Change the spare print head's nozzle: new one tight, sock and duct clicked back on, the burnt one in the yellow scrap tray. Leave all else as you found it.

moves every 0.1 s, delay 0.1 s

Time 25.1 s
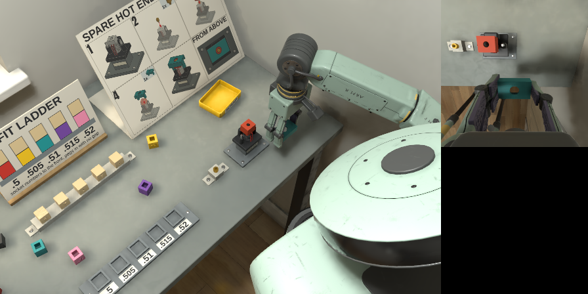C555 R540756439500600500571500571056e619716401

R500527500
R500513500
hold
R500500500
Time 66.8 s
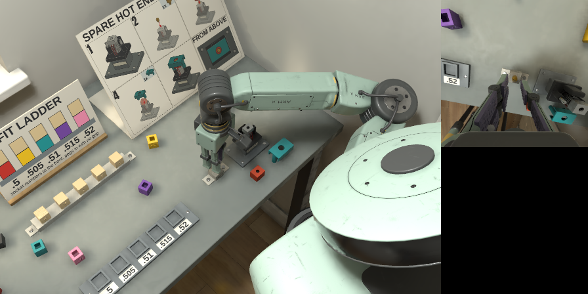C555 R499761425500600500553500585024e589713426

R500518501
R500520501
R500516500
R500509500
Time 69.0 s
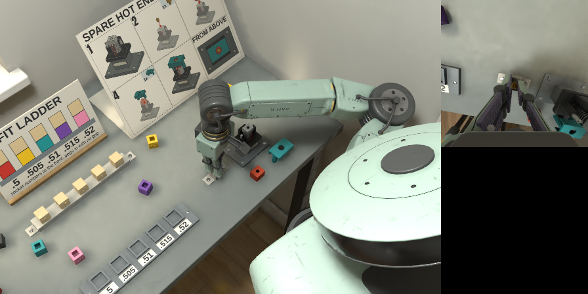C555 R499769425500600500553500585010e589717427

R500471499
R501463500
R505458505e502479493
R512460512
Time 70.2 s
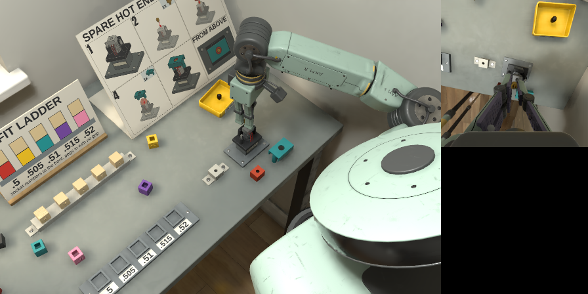C555 R519745445500600500554500584010e601707416

hold
hold
R500507500
R500513500
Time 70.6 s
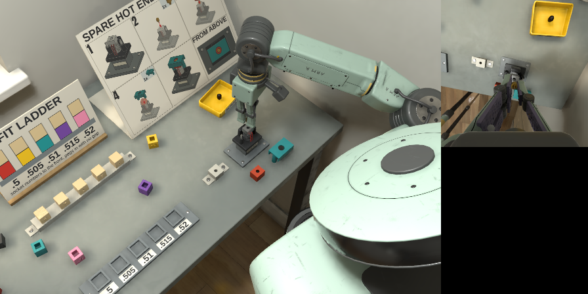C555 R519745445500600500553500585010e601708416

R500514500
R500511500
hold
hold
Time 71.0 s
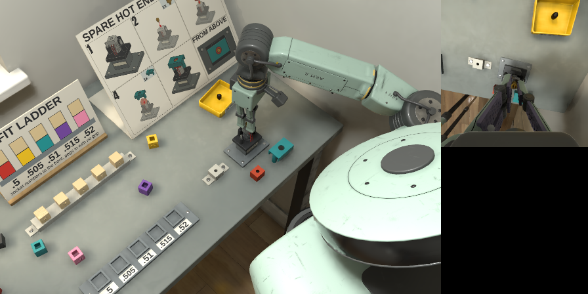C555 R519750445500600500553500585010e602710416

hold
hold
R500501500500525500500
R500501500500550500500
R500501500500561500500e502474487
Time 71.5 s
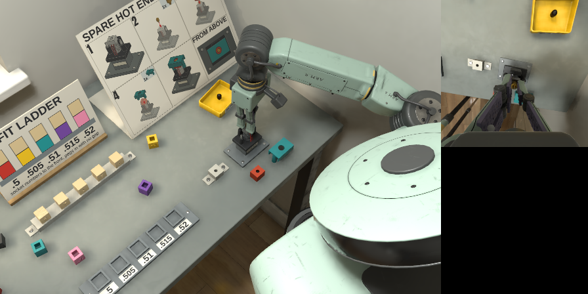C555 R519750445500600500572500569010e602706415

R500501500500561500500
R500501499499562500500e499487494
R500501499499560500500e500496498
R500501499500561500500e500500500
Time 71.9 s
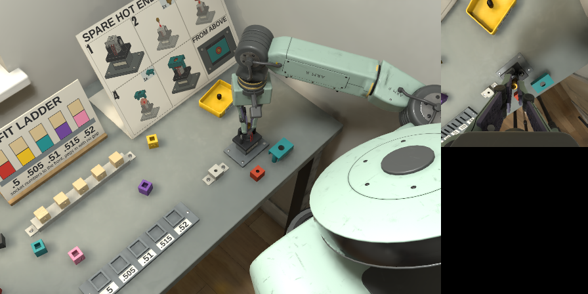C555 R519750444500600500599500486010e602699411

R499501499500561500500e500502501
R499500500500560500500e501499499
R499500500500560500500e500501501
R499500500500560500500e500499500
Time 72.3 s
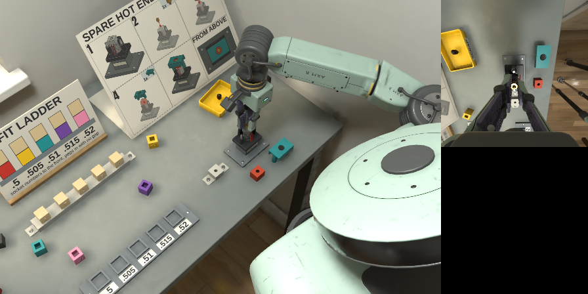C555 R519750444500600500551500414010e602699411

R499500500500560500500e500500500
R499500500500561500500e500504502
R499500500500562501500e500501500
R499500500500561501500e499501501
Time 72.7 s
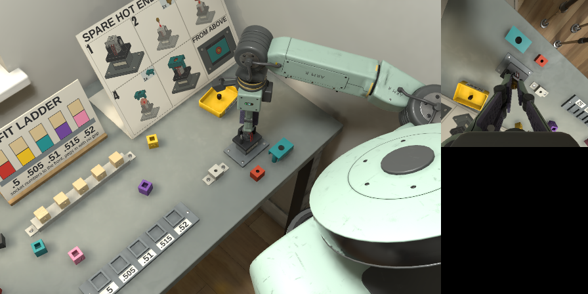C555 R519750444500600500464500407010e602700411

R499500501500560500500e499499500
R499500501499561500500e498499501
R499500501500560500500e500501501
R499500501500562500500e500498499
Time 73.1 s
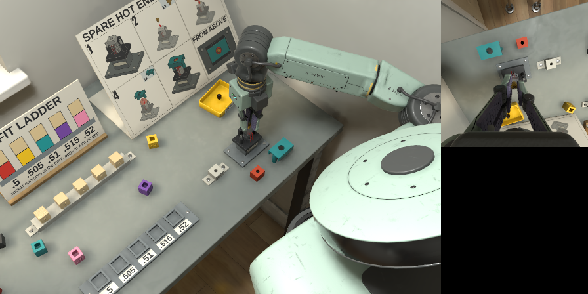C555 R519750444500600500405500469010e602700412

R499500501500561500500e500500500
R500500501500561500500e501503501
R500500501500562500500e501502501
R500500501500562500500e500502501
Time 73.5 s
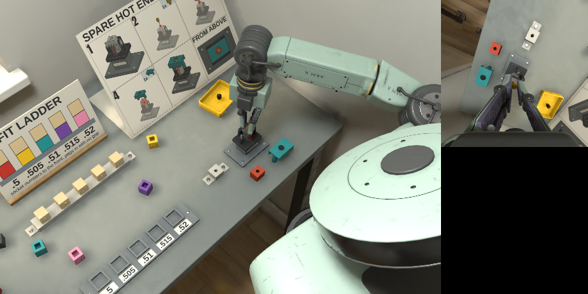C555 R519751444500600500417500555010e602700412

R500500501500557500500e500498499
R500500501500536500500
R500500500500513500500
hold
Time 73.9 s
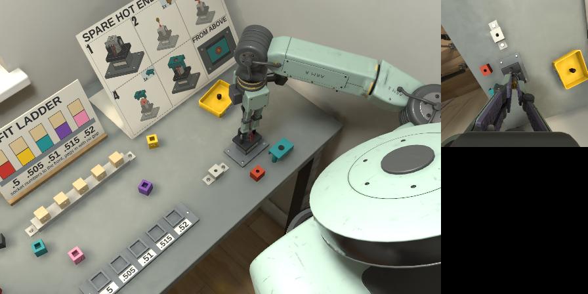C555 R519751445500600500468500595010e602699411

hold
R500500500500475500510
R499499500500450500509
R499500500500439500500e500528513
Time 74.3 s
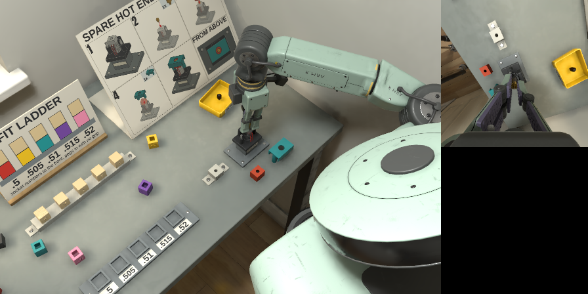C555 R518750445500600500447500584013e602703413

R500500500500439500500e499524511
R500500500500438500500e500510504
R500500500500439500500e501498499
R500500499500439500500e501499499
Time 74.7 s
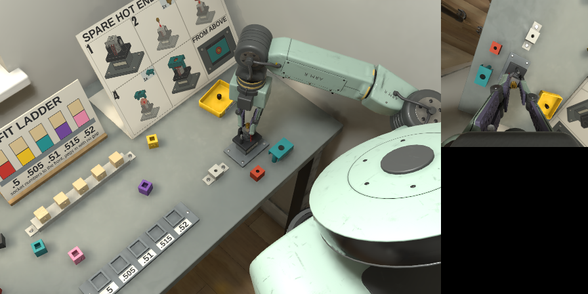C555 R518750445500600500401500510019e602708416

R500500499500440500500e501501500
R500500500500440500500e502502500
R500500500501438500500e501496498
R501500500500439500500e502500499
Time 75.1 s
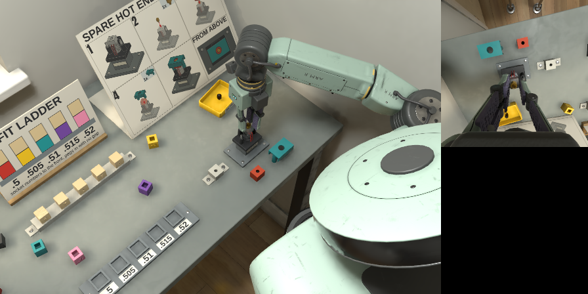C555 R518750444500600500430500429019e602708415

R501500499500439500500e502498498
R500500500500439501500e501503500
R500500500500440500500e501501500
R500500500500439500500e500499500
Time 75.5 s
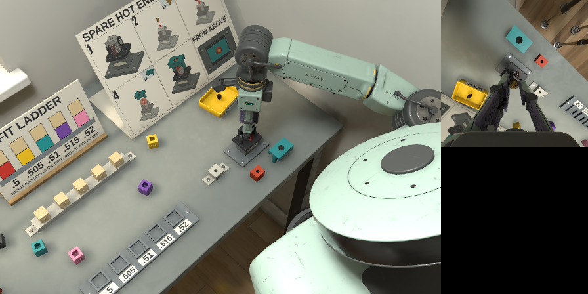C555 R519750444500600500512500401019e602708415

R500500500500440500500e500499500
R501500500500440500500e501502500
R501500501500439500500e501502500
R500500501501438500500e501497498
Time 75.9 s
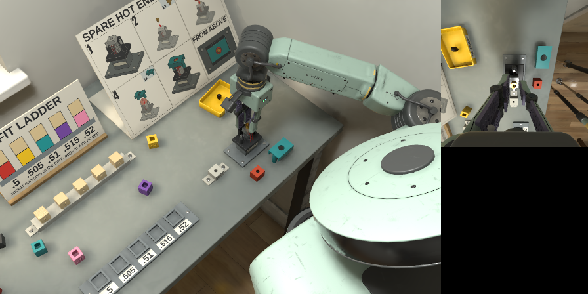C555 R519750444500600500585500447019e602708415

R500500501501438500500e500500500
R500500500500440500500e500498499
R499500500500440500500e499503502
R500500501500440500500
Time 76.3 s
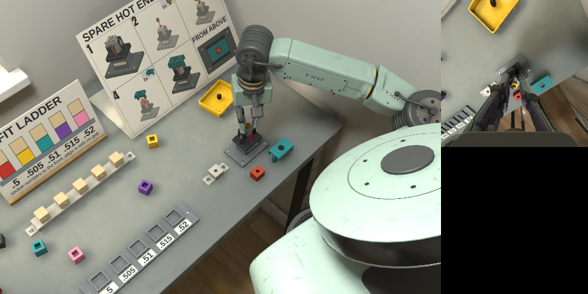C555 R519750444500600500594500533019e602708415

R500500501500446500481e498512506
R500501500500488500500
R500500499500533500500e502480491
R500500500500556500500
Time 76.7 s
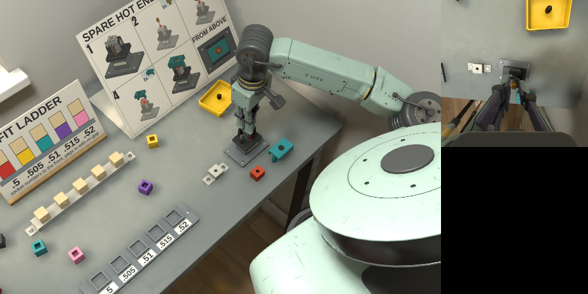C555 R519750445500600500573500568011e602708415

R500500500500561500500
R500500500500560500500
R500500500500560500500e500488494
R500500500500560500500e499497499
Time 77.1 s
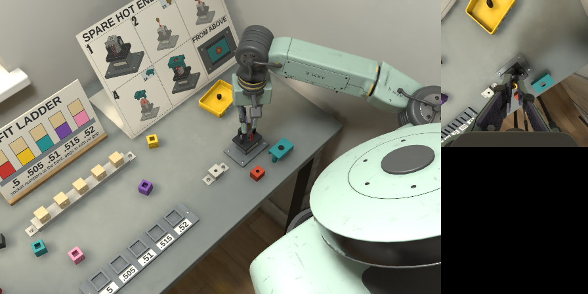C555 R519751444500600500599500487010e602699411

R499500500500561500500e500498499
R499500500500561500500e501501500
R499500500500560500500e500502501
R499500500500561500500e500502501
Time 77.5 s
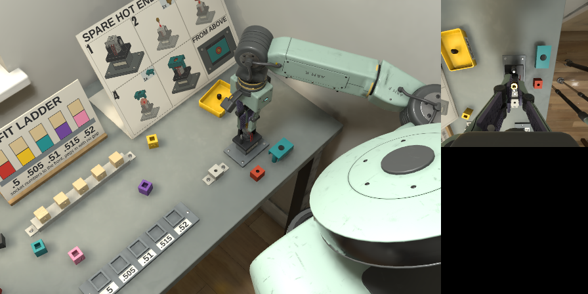C555 R519751444500600500552500414010e602699411

R499500500500562500500e500502501
R499500500500561501500e500498499
R499500500500561501500e501501500
R499500500500560500500e500503502
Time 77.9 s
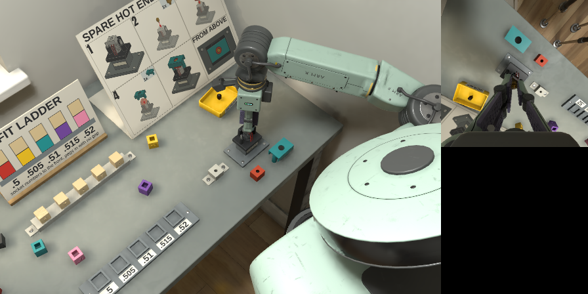C555 R519751444500600500464500407010e602699411

R499500501500560500500e499501501
R499500501500561500500e500502501
R499500501500562500500e499498500
R499500501500562500500e500500501
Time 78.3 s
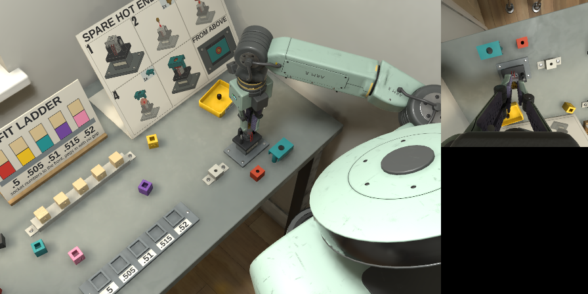C555 R519751444500600500405500470010e602700412

R499500501500560500500e500499500
R500500501500561500500e500500500
R500500501500561500500e500501500
R500500501500560500500e500497498
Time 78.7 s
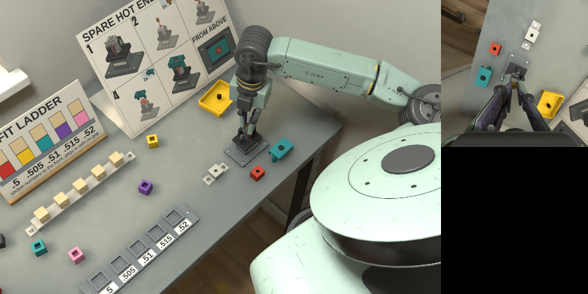C555 R519751444500600500417500556010e602700412

R500500501500557500500e500494497
R500500501500537500500
R500500500500513500500
hold
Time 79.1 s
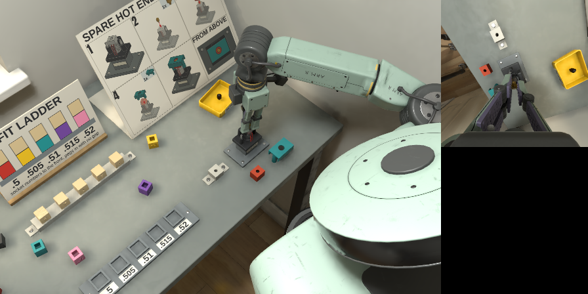C555 R519751445500600500468500595010e602698411

hold
R499499500500475500510e501514507
R499499500500450500509
R499499500500440500500
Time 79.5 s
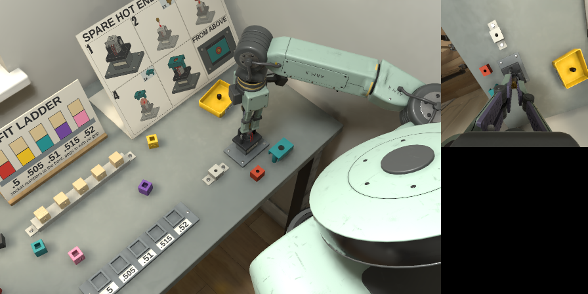C555 R518751445500600500446500584011e602703413

R500500500500439500500
R500501499500439500500e500510504
R500501500500439500500e500503501
R500500499500440500500e499499500
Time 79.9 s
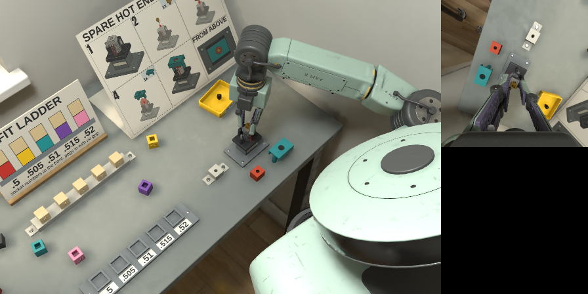C555 R518751444500600500401500510019e602708416

R500500500500440500500e501496498
R501500500500439500500e501499499
R501500499500438500500e501502500
R500500500500439500500e500505502
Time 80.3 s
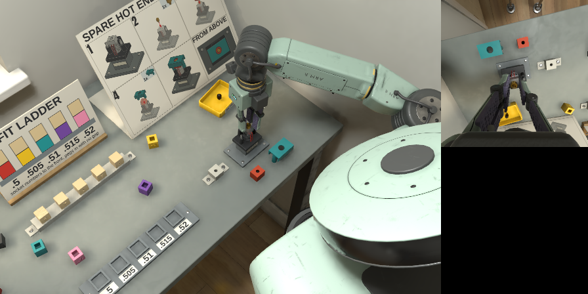C555 R519751444500600500429500429019e602708415

R500500500500439500500e501498499
R500500500500439501500e501499499
R501500500500439500500e502498498
R501500500501438500500e500504501
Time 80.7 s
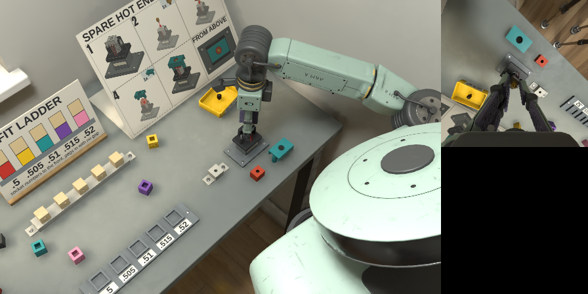C555 R519751444500600500512500401019e602708415

R500500500501439500500e501500499
R500500500500439500500e500497499
R501500500500439500500e500498499
R500500501500439500500e500502501
